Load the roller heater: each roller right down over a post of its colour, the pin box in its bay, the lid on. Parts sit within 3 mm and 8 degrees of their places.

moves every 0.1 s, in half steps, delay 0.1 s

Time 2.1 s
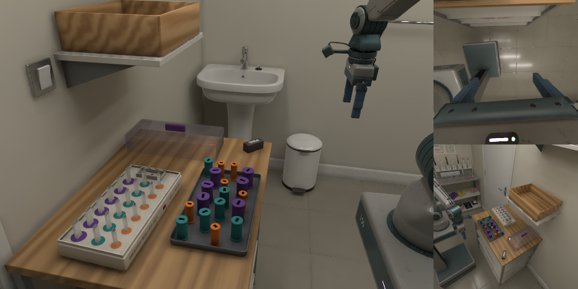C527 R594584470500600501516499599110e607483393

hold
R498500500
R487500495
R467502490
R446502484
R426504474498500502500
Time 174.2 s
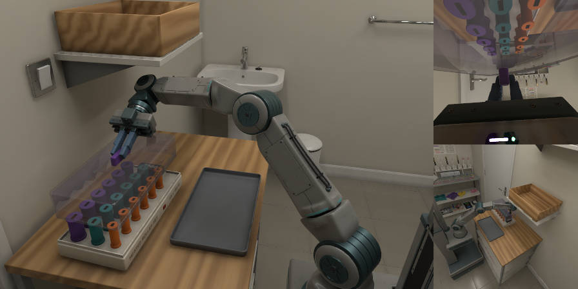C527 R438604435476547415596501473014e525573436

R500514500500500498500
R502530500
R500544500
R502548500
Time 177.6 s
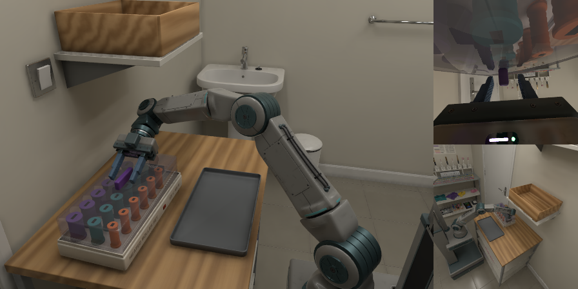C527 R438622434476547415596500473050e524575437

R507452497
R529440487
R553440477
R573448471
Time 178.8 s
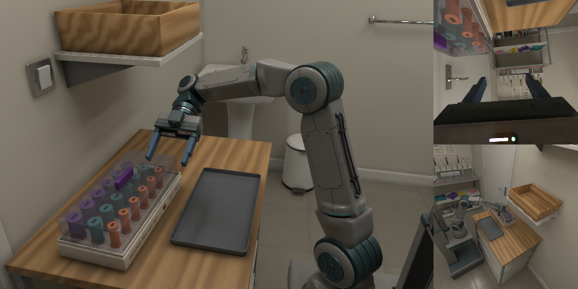C527 R471599421475547415596501473080e551552416

hold
hold
R500500500
hold
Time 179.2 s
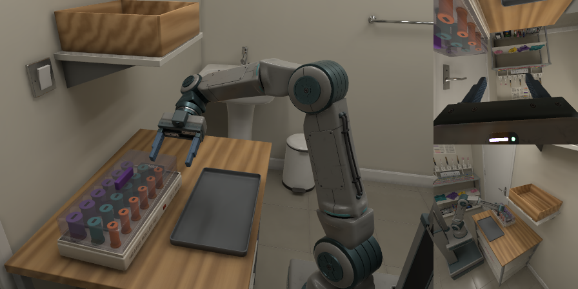C527 R473599421476547415596500473080e552551415

hold
hold
hold
hold
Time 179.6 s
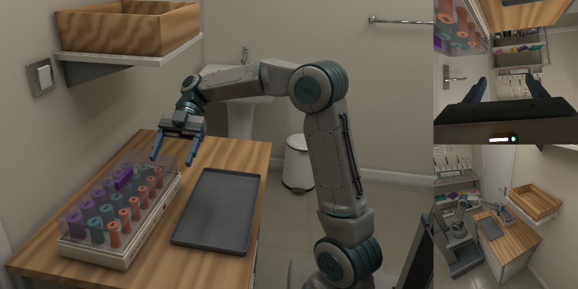C527 R473599421476547415596500473080e552551415

hold
hold
hold
hold
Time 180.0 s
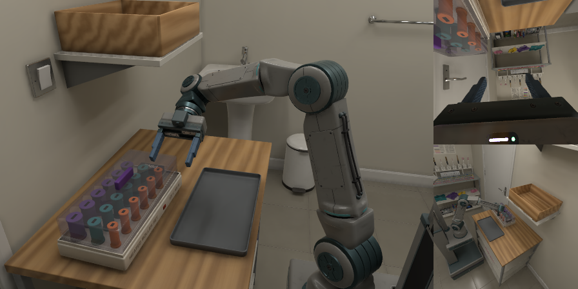C527 R473599421476547415596500473080e552551415

done
